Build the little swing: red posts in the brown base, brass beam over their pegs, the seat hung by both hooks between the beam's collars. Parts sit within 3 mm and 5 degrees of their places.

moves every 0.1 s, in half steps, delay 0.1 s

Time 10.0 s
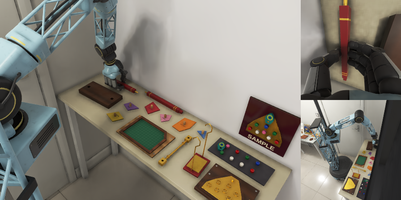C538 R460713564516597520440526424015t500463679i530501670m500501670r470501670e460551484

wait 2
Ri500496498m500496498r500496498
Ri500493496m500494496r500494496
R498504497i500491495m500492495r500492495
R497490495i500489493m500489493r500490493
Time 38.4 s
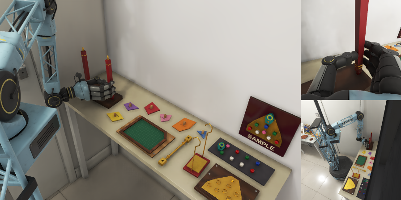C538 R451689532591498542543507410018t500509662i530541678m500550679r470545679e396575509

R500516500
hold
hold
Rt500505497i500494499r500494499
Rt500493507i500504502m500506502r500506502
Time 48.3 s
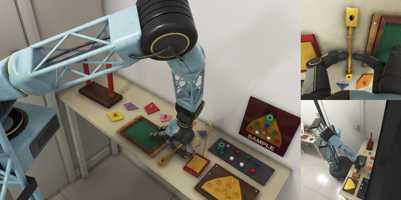C538 R533715444488599511428484567009t500480656i530619662m500512657r470620661e512549383

Rt500499503i500507494m500505505
Rt500503501m500502501
Rt500505501
Rt500505501m500501500
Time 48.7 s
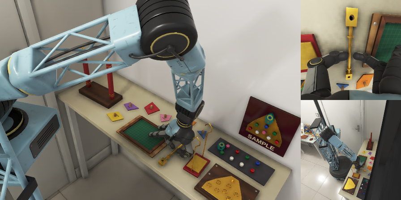C538 R533715444488599511428484567011t500482657i530624658m500516660r470625657e512548383

Rt500502499m500495498r500499501
Ri500498501r500496503
Rt500501499i500497502m500494498r500496504
Rt500502499i500497503m500496499r500495504
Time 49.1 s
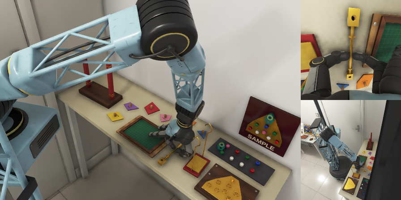C538 R533715444488599511428484567005t500485657i530624658m500513659r470624658e512549383

Ri500495504r500495504
Rr500497502
Rr500498501
Rt500502499
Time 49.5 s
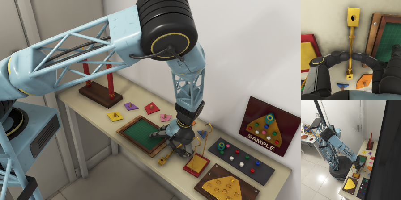C538 R533715444488599511428484567003t500486657i530618662m500511658r470618663e512549383

R500498500
R500492500
R500484500m500497499
R500474500
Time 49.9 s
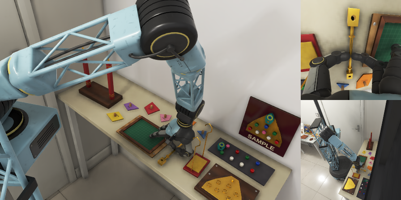C538 R533714444488599511428484567002t500486657i530617663m500511658r470617663e512548382

R498466501t500503499i500499501m500497499r500500501
R497472499m500497499r500499501
R497482499t500499501i500508494m500501502r500507494
R502490499t500502501m500498502
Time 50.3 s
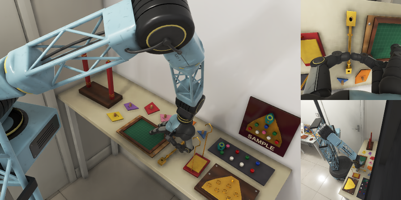C538 R533708444488599511428484567000t500488656i530617663m500508658r470617664e510544381

Rt500503502
R500500500t500501500m500499500
Rt500503498i500495504m500494497r500494505
Rt500502499i500493506m500496498r500493506
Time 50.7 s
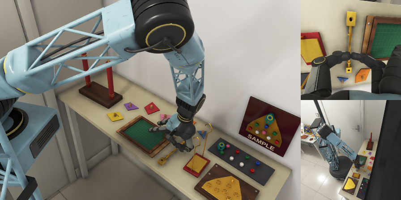C538 R533708444488599511428484567000t500488658i530623658m500509660r470624657e509543380

Rt500502499r500492506
Rr500493505
R500502500t500501499m500498499r500495504
R498508501498500497500t500498499i500503497m500502499r500501500
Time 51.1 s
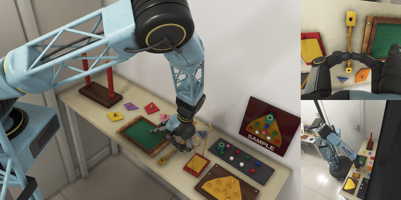C538 R533708444488599511428484567000t500488658i530616664m500508660r470615665e509543380

R497516502496500493500t500492500i500505496m500509500r500508494
R496518505494500494500t500490501m500511500r500510492
R498516504t500492501r500508493
R498514501499500498500i500505496
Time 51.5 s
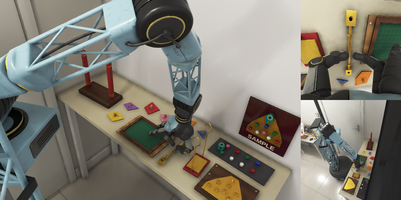C538 R533711445491599508427488568012t500481658i530620662m500516660r470622659e509543386

R499514498499500498500t500498500i500504496
R498514501
R499514503i500504496
R500512500
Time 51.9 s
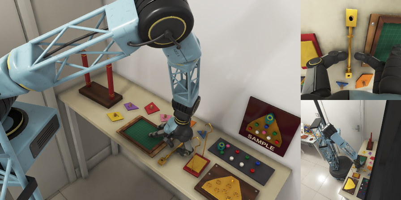C538 R533714445492599507427489568018t500479658i530621661m500519660r470625657e510544389

R502508499
R500504500
R500504500
hold
Rt500499501
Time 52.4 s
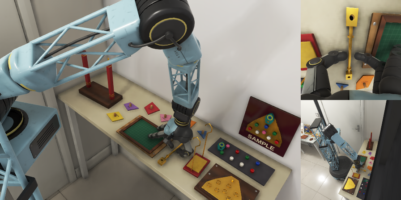C538 R533715445492599507427490568017t500479657i530621660m500519660r470625657e511545390

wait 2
Rt500501501i500503497m500498500
Rt500504501m500495500
hold
Rt500504501m500495500
Rt500503501m500495500
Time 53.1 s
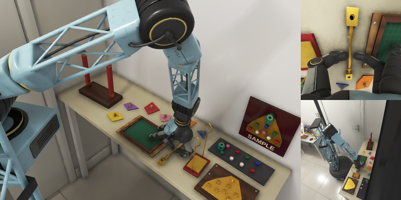C538 R533715445492599507427490568011t500482657i530620661m500516660r470625657e511545390

Rt500498500m500495500
Rm500495500
Rt500499500m500499499
Rt500507497i500502498m500490494r500496504
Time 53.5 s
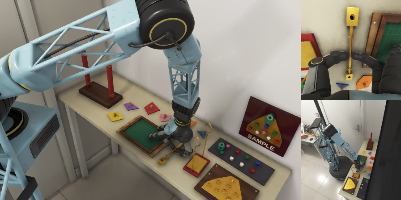C538 R533715445492599507427490568005t500483657i530620661m500511660r470625657e511545390

Rt500513494i500498501m500482488r500493506
Rt500516491i500495504m500477484r500493506
Ri500494505m500479485r500492506
Rt500514493i500495503m500479487r500492506
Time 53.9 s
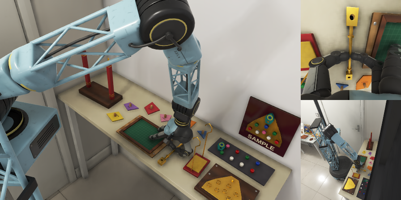C538 R533715445492599507427489568000t500485656i530615665m500508658r470619662e511546390

Rt500511495m500483490r500492506
Rt500509496i500498502m500486492r500492505
Rt500506497i500494504m500489494r500493504
Rt500504499i500495503m500492497r500496503
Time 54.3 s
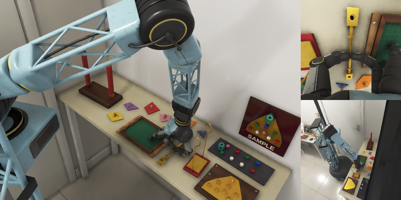C538 R533715445492599507427489568000t500486656i530612667m500508659r470612667e511546389

R499504498t500502500i500499500m500496499r500498501
R499502498t500501500i500501499m500498499r500501499
R500500500i500503498r500503497
R500496500i500504497r500505497
